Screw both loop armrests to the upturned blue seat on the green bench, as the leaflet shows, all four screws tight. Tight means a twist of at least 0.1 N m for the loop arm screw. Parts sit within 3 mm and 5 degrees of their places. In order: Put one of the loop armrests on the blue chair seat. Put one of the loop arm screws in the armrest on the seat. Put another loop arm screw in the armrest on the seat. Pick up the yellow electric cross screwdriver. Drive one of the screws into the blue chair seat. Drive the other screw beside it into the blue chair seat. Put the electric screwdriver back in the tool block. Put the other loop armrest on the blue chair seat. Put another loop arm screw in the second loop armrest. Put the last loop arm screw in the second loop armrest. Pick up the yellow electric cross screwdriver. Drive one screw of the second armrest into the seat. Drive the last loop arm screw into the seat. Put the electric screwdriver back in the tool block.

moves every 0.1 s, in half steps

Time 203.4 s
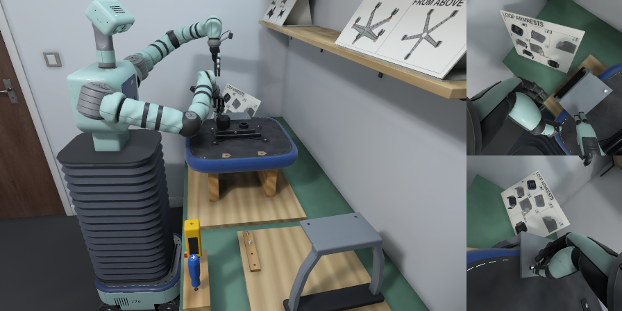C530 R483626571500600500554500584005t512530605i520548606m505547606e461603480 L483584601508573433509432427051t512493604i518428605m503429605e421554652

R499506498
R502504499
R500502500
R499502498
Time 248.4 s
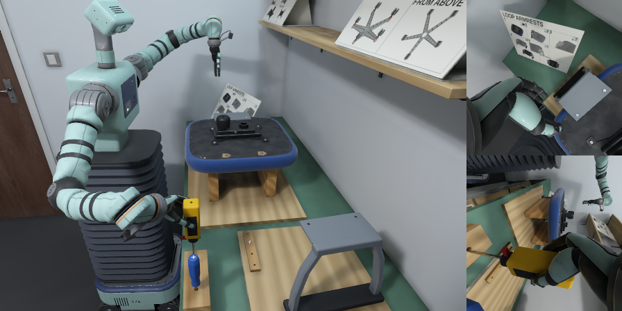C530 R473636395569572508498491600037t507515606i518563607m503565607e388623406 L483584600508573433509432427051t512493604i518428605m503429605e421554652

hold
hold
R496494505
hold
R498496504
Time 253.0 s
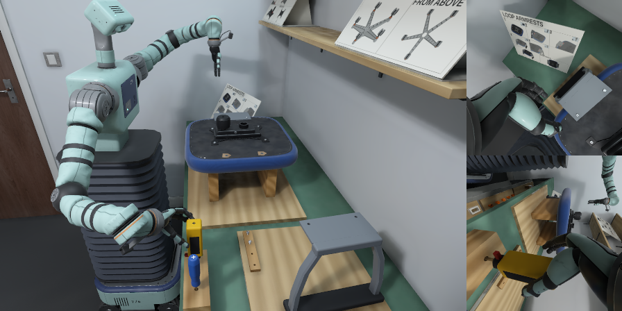C530 R469647397569572506501491600075t512496604i520583605m505583605e384630411 L483584600508573433509432427051t512493604i518428605m503429605e421554652

R494434533498510504500
R509430549496514505500
R521428559496516508500
R525428561496518508500e513482487
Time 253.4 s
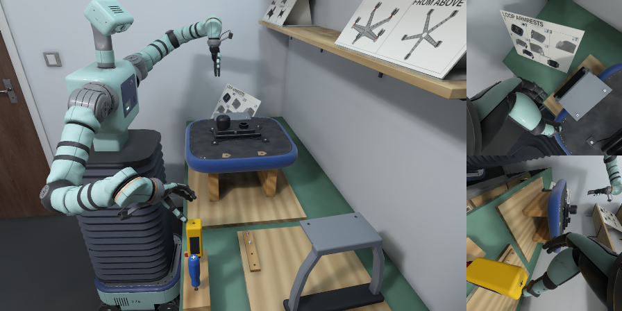C530 R471632406565576496512495599075t512496604i520583605m505583605e381626409 L483584601508573433509432427051t512493604i518428605m503429605e421554652

R525432558495518506500
R521440551496516505500
R514454539498512504500
R509468528498508501500
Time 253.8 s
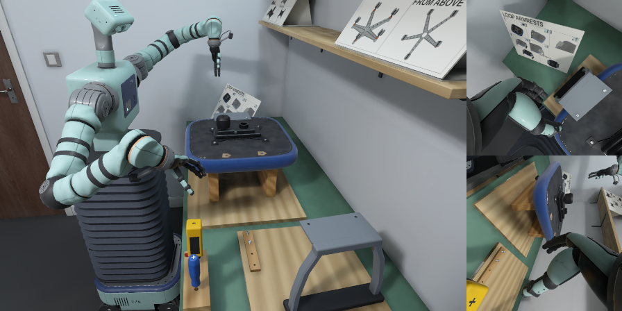C530 R475620417560579485524500597075t512496604i520583605m505583605e384620405 L483584601508573433509432427051t512493604i518428605m503429605e421554652

R505482514
hold
hold
hold
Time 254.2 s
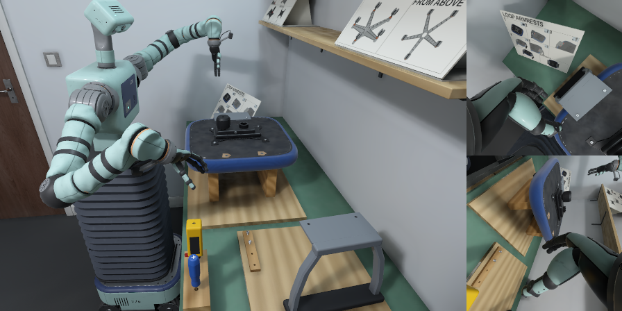C530 R476618418560578484526500597075t512496604i520583605m505583605e385619404 L483584601508573433509432427051t512493604i518428605m503429605e421554652

hold
hold
B501495501
B501486502
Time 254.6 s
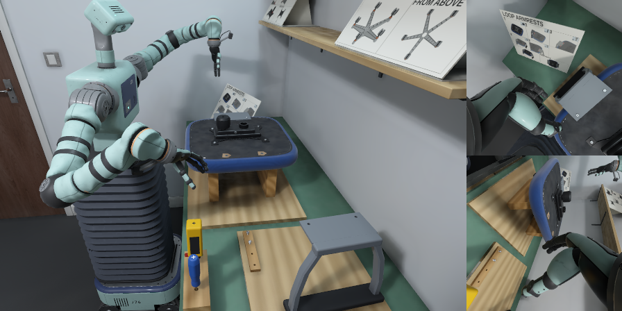C530 R477617418560578484525500597075t512496604i520583605m505583605e385619403 L483584600508573432509432427051t512493604i518428605m503429605e421554651

B502477503
B503468505
B504459506
B505452507
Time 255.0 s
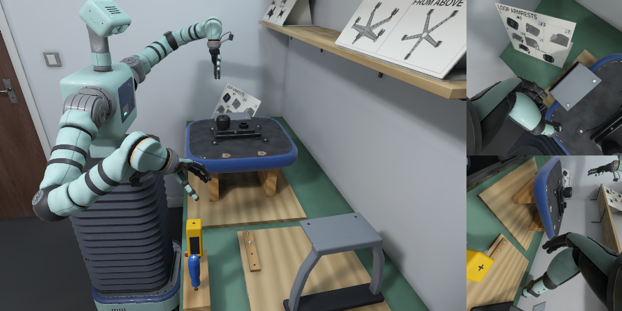C530 R480618403560578485524500597075t512496604i520583605m505583605e389620390 L484584585509573433510432427051t512493604i518428605m503429605e422554638

B506446509
B506441509
B506437509
B507434510
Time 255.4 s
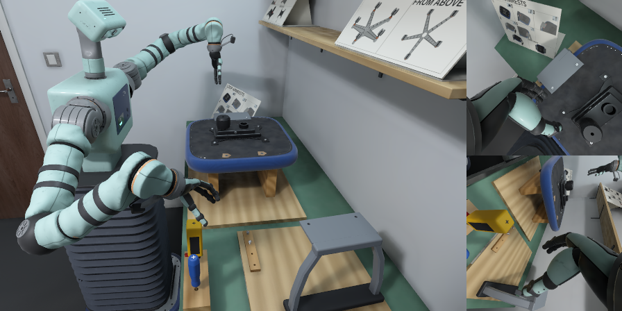C530 R488618380561578487521500598075t512496604i520583605m505583605e396619364 L486584562511573433512432428051t512493604i518428605m503429605e422554613

B507433511
B507434510
B507436509
B506440509
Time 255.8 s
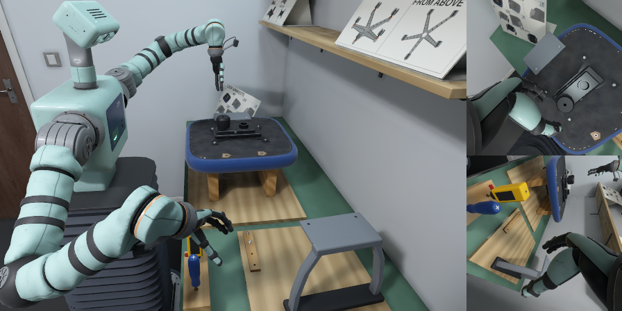C530 R497618353561578489518500598075t512496604i520583605m505583605e406619336 L489584535513574434514432428051t512493604i518428605m503429605e424554585

L497498507500500500500 B505445509
B505450508
B505457507
B503465505
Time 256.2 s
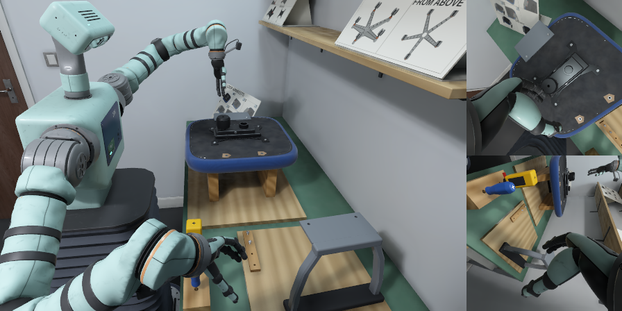C530 R504618335561578491515500599075t512496604i520583605m505583605e414619314 L492584517515574434516433428051t512493604i518428605m503429605e425554564

B502474504
B502484503
B501494501
hold
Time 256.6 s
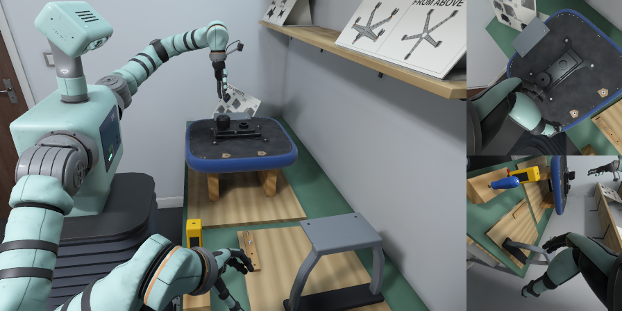C530 R506618330561578491515500599075t512496604i520583605m505583605e416619307 L493584512515574434517433428051t512493604i518428605m503429605e425554557

hold
hold
hold
hold
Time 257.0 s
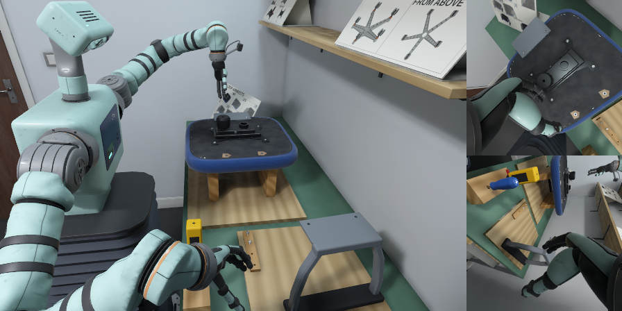C530 R505618331561578491515500599075t512496604i520583605m505583605e416619307 L492584513515574434517432428051t512493604i518428605m503429605e426554557

hold
R497496502
hold
hold
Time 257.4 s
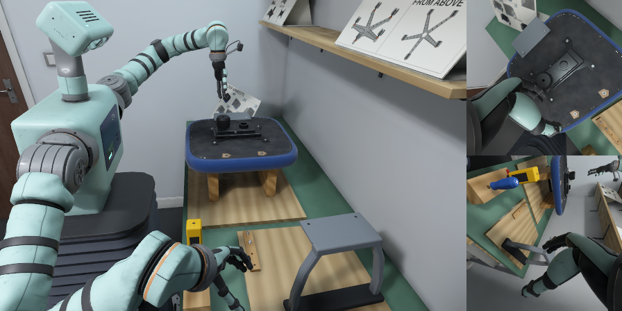C530 R505618331561578491515500599075t512496604i520583605m505583605e416619307 L493584513515574434517432428051t512493604i518428605m503429605e426554557

hold
R503498501
R514498500501504497500
R530496501498508494500e516500501
